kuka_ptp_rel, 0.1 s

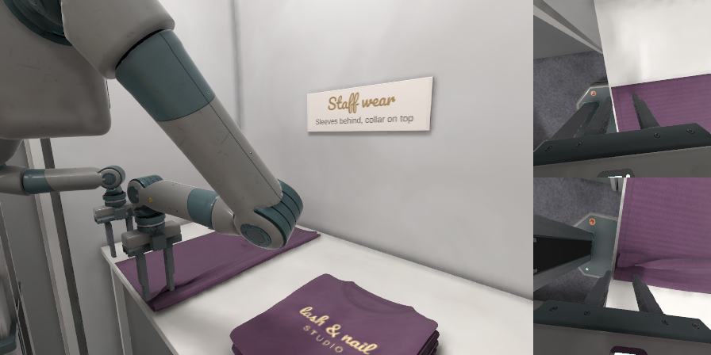R joints 36 13 -106 121 -149 96 19, 199 13 51, 0 0 -100, 100 5 0, 50. L joints -38 32 -3 133 23 -88 -64, 187 345 48, 1 0 -100, 100 5 1, 47. Torso joints 935. Base. Camera 13 -675 454, 62 77 -18, 77 -63 -4

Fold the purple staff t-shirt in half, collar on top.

R: PTP_REL {A1 0.15, A2 -0.05, A3 -0.18, A4 -0.02, A5 0.07, A6 -0.12, A7 0.17}
L: PTP_REL {A1 -0.12, A2 0.12, A3 -0.24, A4 -0.06, A5 -0.19, A6 0.43, A7 -0.39}
